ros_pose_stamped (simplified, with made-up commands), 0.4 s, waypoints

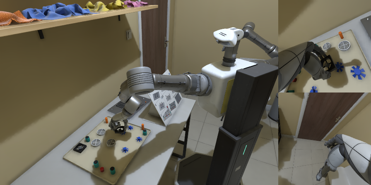R 427 -522 362, 0 0 -100, 100 0 0, 104, tips 9 -10 133, 25 112 135, 7 113 135, -11 113 131. L 294 610 71, -1 0 -100, -51 -86 0, 53, tips 13 -16 134, 26 -85 135, 7 -85 135, -11 -47 60. Base. Camera -539 856 819, 78 -38 -49, -46 -89 -5
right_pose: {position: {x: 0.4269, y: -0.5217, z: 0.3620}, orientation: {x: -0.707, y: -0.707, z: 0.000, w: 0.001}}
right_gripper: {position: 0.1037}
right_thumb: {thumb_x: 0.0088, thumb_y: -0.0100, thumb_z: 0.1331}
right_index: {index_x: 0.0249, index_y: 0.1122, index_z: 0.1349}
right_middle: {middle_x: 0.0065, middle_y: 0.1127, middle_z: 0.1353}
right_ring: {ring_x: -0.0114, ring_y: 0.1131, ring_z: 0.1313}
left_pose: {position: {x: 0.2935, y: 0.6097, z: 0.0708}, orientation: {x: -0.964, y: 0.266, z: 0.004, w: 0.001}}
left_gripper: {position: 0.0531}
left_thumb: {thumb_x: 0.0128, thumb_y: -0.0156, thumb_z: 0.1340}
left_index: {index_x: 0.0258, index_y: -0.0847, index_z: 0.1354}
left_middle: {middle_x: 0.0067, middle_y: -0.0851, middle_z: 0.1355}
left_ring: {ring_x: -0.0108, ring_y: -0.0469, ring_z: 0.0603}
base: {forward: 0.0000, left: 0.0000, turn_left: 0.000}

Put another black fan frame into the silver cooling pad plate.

right_pose: {position: {x: 0.4270, y: -0.5218, z: 0.3620}, orientation: {x: -0.707, y: -0.707, z: 0.000, w: 0.001}}
left_pose: {position: {x: 0.4457, y: 0.5468, z: 0.0708}, orientation: {x: -0.917, y: 0.398, z: 0.001, w: 0.002}}
left_gripper: {position: 0.0382}
left_thumb: {thumb_x: 0.0128, thumb_y: -0.0305, thumb_z: 0.1320}
left_index: {index_x: 0.0251, index_y: -0.0769, index_z: 0.1346}
left_middle: {middle_x: 0.0067, middle_y: -0.0776, middle_z: 0.1337}
left_ring: {ring_x: -0.0108, ring_y: -0.0462, ring_z: 0.0607}
base: {forward: 0.0000, left: 0.0001, turn_left: 0.000}
